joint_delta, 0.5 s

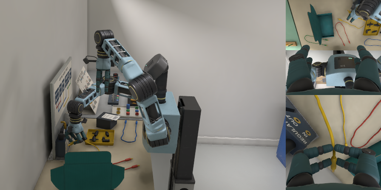R joints 99 23 -103 90 98 -81 -84, 490 -56 134, 1 1 -100, -85 53 -1, 0, tips 19 -7 109, 19 9 109, -19 12 108, -19 -11 107. L joints 164 21 -115 74 -26 115 -38, 331 110 544, 0 0 -100, 0 -100 0, 112, tips 19 66 131, 19 -66 131, -19 -66 131, -19 66 131. Torso joints 753. Base. Camera 227 1510 1032, -5 -93 -35, -100 3 6

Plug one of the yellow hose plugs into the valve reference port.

R608805516778546411592500t500517482i500476472m500477474r500522476 L500499500498500501500500 B500500500
